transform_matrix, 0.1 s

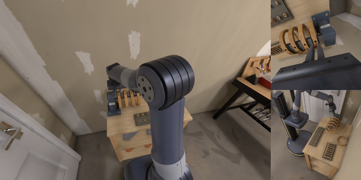R 544 172 225, 34 2 -94, -4 100 1, 12. Base. Head -10 43. Camera 23 140 711, 72 -12 -68, -17 -99 0
matrix: -0.941 -0.036 0.338 0.544 -0.032 0.999 0.017 0.172 -0.338 0.005 -0.941 0.225; gripper: 0.012
base: 0.000 0.000 0.000
head: -0.169 0.749

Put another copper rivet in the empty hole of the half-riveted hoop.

matrix: -0.941 -0.036 0.337 0.544 -0.032 0.999 0.016 0.171 -0.338 0.004 -0.941 0.222; gripper: 0.000
